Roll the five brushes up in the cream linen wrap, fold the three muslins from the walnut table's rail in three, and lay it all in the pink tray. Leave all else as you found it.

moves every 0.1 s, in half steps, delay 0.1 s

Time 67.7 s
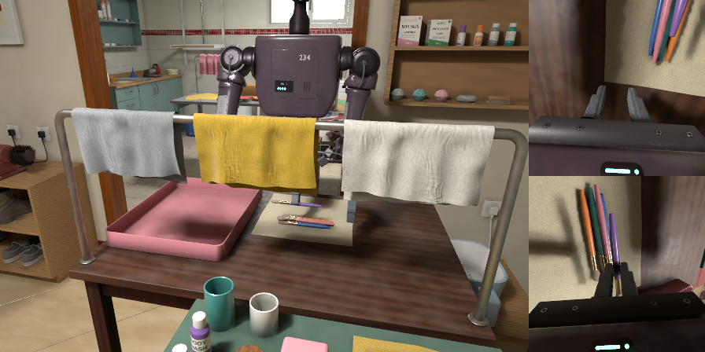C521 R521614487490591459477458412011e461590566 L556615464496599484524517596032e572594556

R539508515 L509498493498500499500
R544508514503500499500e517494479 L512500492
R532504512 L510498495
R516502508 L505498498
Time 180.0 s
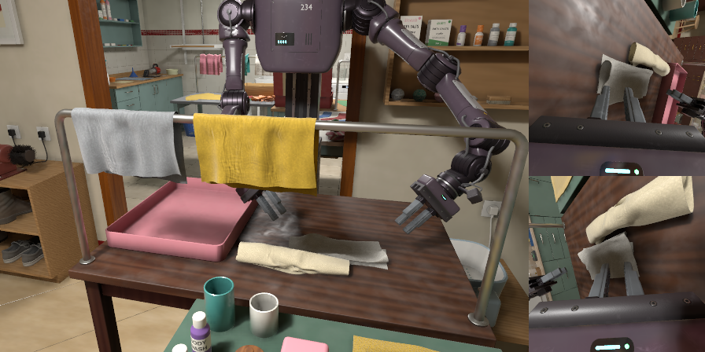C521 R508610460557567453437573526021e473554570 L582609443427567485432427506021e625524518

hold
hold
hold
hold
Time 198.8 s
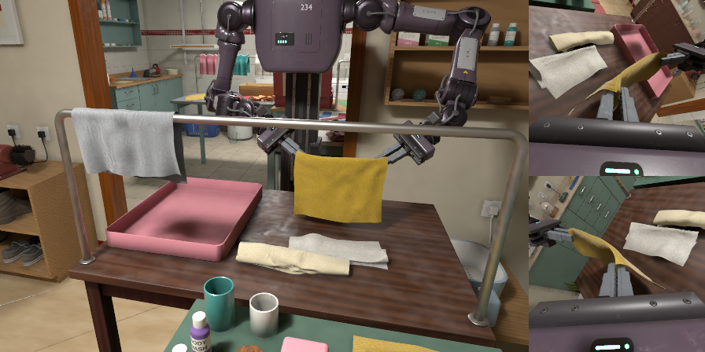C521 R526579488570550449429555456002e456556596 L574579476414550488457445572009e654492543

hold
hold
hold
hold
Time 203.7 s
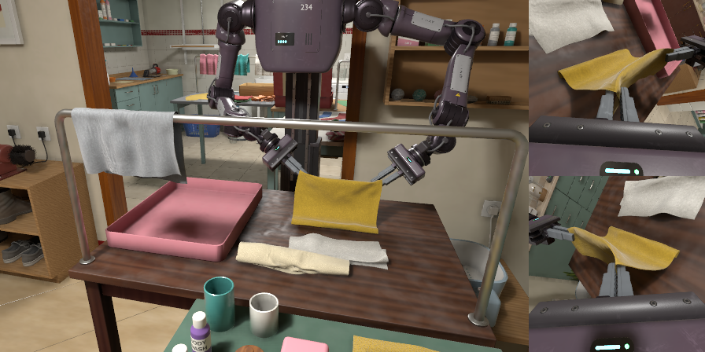C521 R529598503571556457429559460002e457554606 L578600490418557495456442568009e653501544

R485452449489484496500 L485452449492516510500
R486454448489486496500 L484454447493514508500
R486456448489486496500 L486458448491514507500
R487462455491488496500 L487462456493512506500
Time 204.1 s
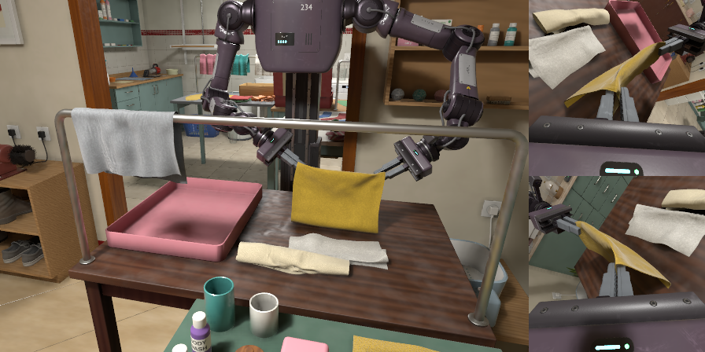C521 R526587491577551461436556448002e453555592 L575590478414551501468444576009e650505540

R488468463493490497500 L487468465496510505500
R492476476494492498500 L492476476496508505500
R495484485494494498500 L495484485497506503500
R496492494 L496490494497502501500
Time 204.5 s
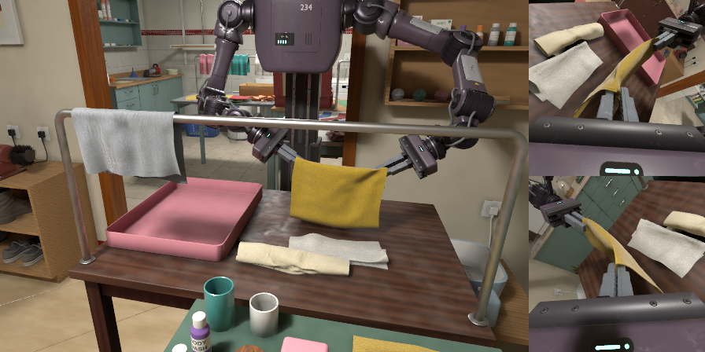C521 R524581483580547464441554440002e451554581 L573584470412547506476445580009e646508533

R497496501
hold
hold
hold
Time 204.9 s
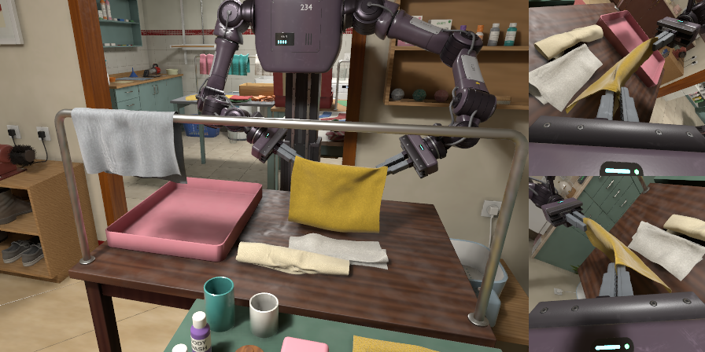C521 R524581482581547464442554439002e451553580 L573583470412547506477446581009e645509532

hold
hold
hold
hold
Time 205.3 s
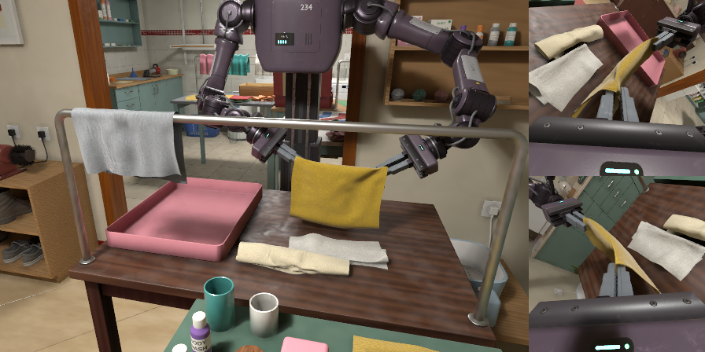C521 R524581482581547464442554440002e451553580 L573583470412547506476446581009e645509532

hold
hold
hold
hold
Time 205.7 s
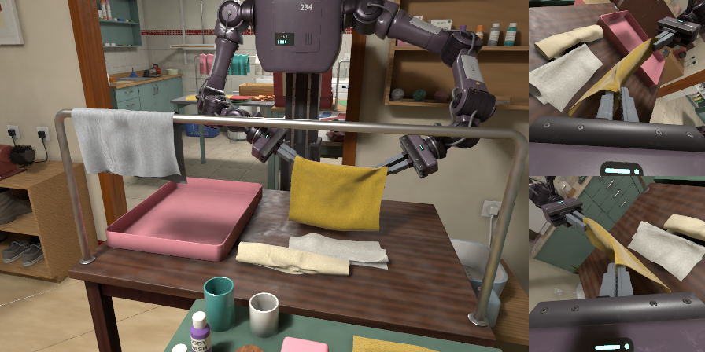C521 R524581482581547464442554440002e451553580 L573583470412547506476446581009e645509532

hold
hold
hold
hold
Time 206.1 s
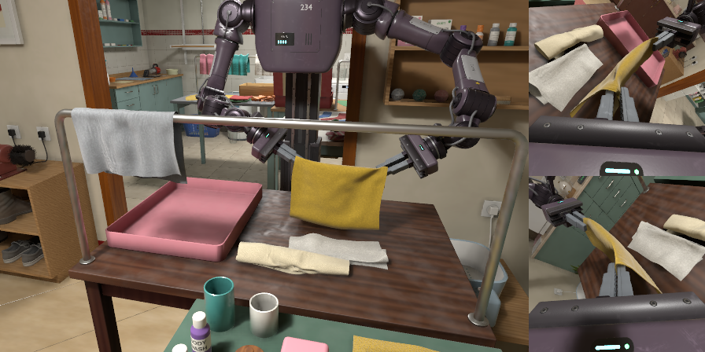C521 R524581482581547464442554440002e451553580 L573583470412547506476446581009e645509532

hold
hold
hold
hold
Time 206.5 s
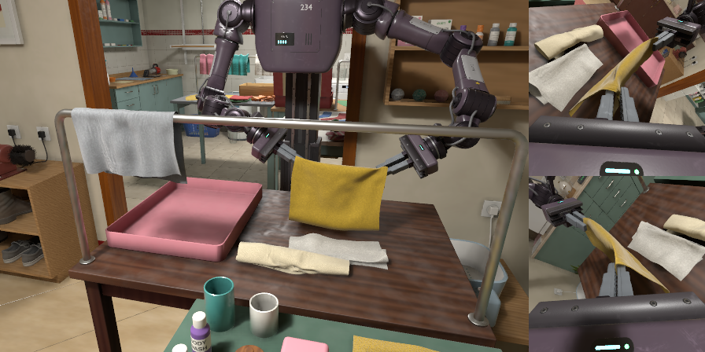C521 R524581482581547464442554440002e451553580 L573583470412547506476446581009e645509532

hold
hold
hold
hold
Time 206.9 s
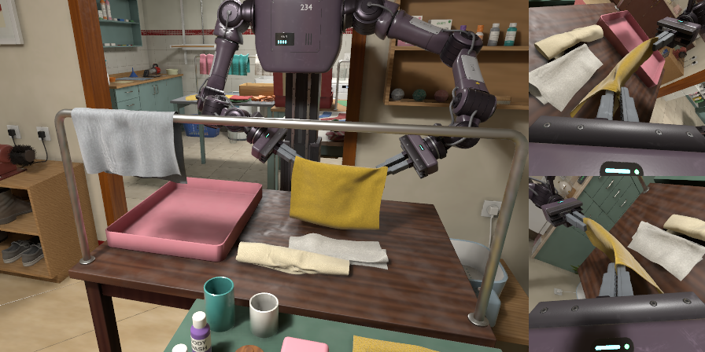C521 R524581482581547464442554440002e451553580 L573583470412547506476446581009e645509532

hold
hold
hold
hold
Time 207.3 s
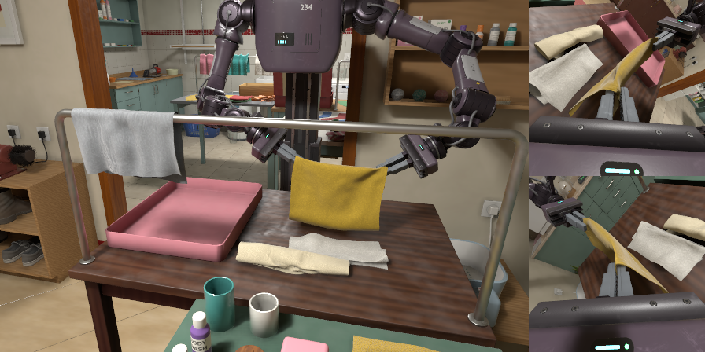C521 R524581482581547464442554440002e451553580 L573583470412547506476446581009e645509532

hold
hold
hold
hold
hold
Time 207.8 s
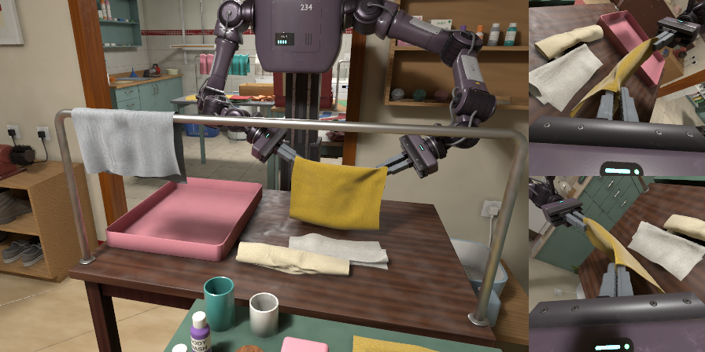C521 R524581482581547464442554440002e451553580 L573583470412547506476446581009e645509532

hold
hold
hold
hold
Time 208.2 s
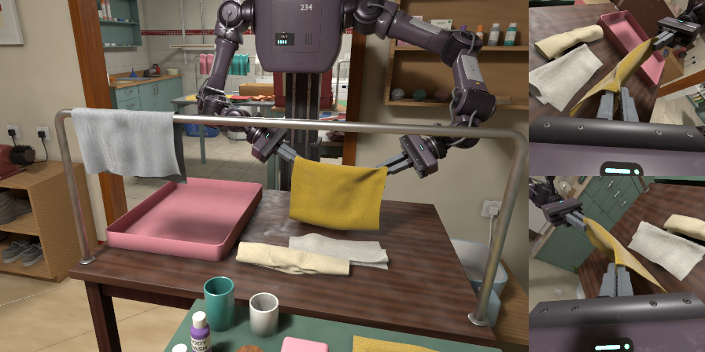C521 R524581482581547464442554440002e451553580 L573583470412547506476446581009e645509532

R515540568506506502500e471498553 L514540570504494495500e527470531
R534582637511512504500e464496617 L531580638508490490500e545446557
R537596655514514503500 L535592656510486491500
R530606625518516504500 L530606625513482488500
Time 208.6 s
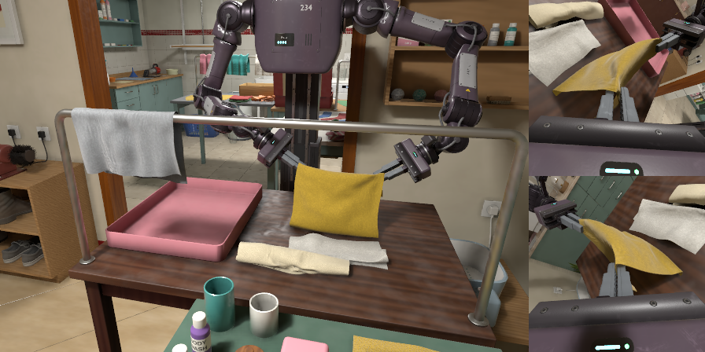C521 R529593500578551462437556446002e446553593 L577595488414551504470444577009e650502539

R519602575516514504500 L519602575513484488500
R506558528510508502500 L506556528
R499516504 L499516504501498496500
hold
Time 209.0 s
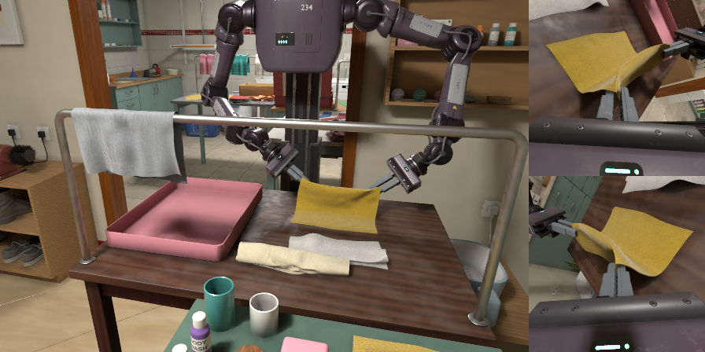C521 R533609515573556461432559457002e450552608 L581611502417556500460441570009e651505544

L499496504
hold
hold
R501500503 L500498504
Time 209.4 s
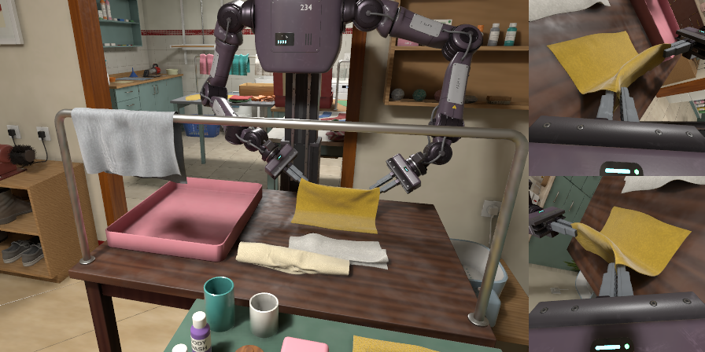C521 R532609515573556461432559457002e450552608 L581611502417556500459441570009e651505544

R501500503 L500498504
hold
hold
hold
hold
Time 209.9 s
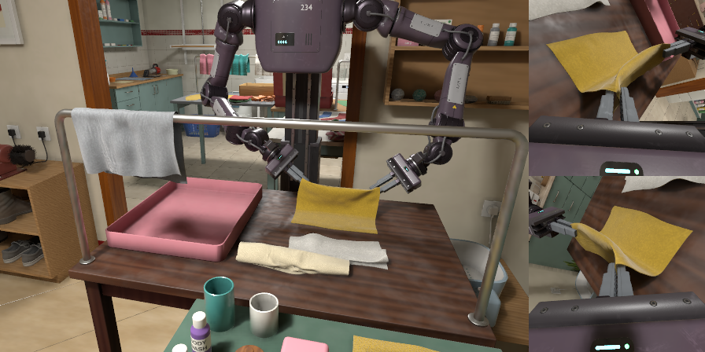C521 R533609515573556461432559457002e450552608 L581611503417556500459441570009e652504544

hold
hold
R498498499503504499500 L496498499504498500500
R498498495507508498500 L496498494507494498500
R497500492511510498500 L496498488510490497500
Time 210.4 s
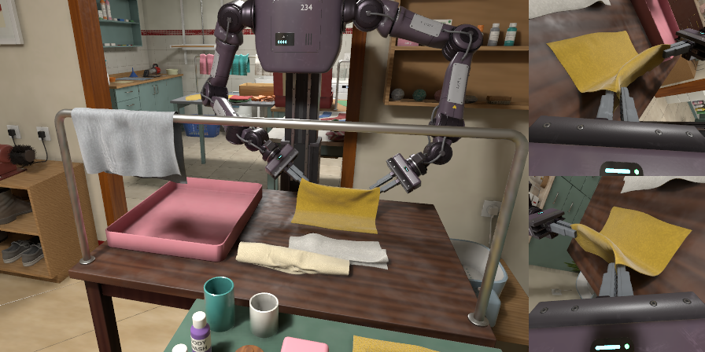C521 R533609514573556461431560460002e450552608 L581611502418557500458439568009e651505544

R495502490514512497500 L495498485512488496500
R494502487514514497500 L494498483515486495500
R494502487516516497500 L492498482517484496500
R495502485517516496500 L494500481517484496500
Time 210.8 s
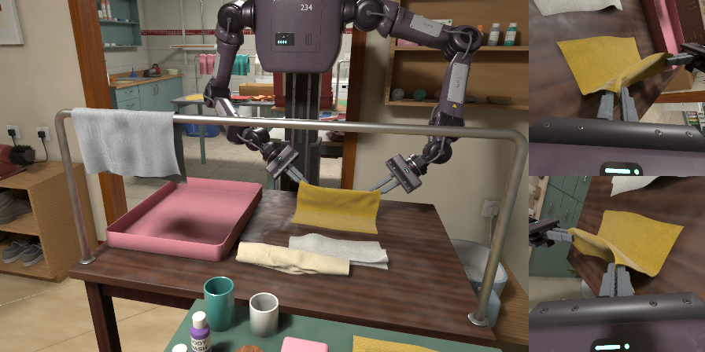C521 R532610511570559460429566473002e453553608 L580611498419559498450434556009e651505544

R495504485517516496500 L494500481516484497500
R493506485515516495500 L494504483514484497500
R493508485515516495500 L494506483515484495500
R493510485515516495500 L496506481517484496500
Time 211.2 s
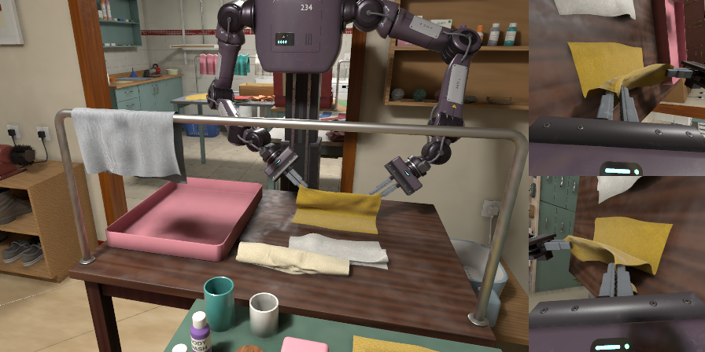C521 R531611507567561459430570490002e456554606 L579612494421562495442429541009e650507543

R494510483515518495500 L496506481516482497500
R494510483517518496500 L496508483516482497500
R491512484517518496500 L496510483516484497500
R492514486515518495500 L496510481514484497500
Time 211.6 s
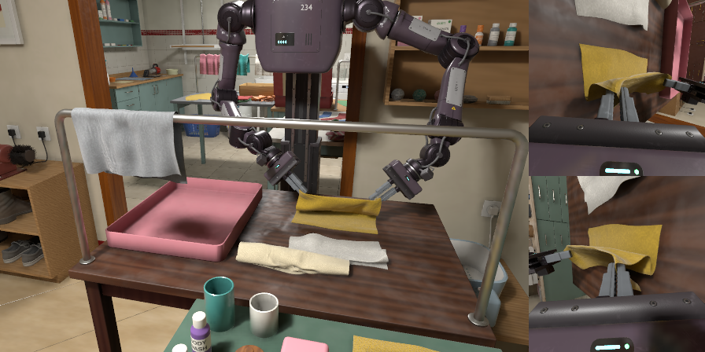C521 R530613503564564458432573508002e461556604 L578614490423564494437426524004e649511543

R493514485513518494500 L495512485514482497500
R493516485513518494500 L495512485513482499500
R492516486514518492500 L497514486515482499500
R492516486514518492500 L497514484515482499500
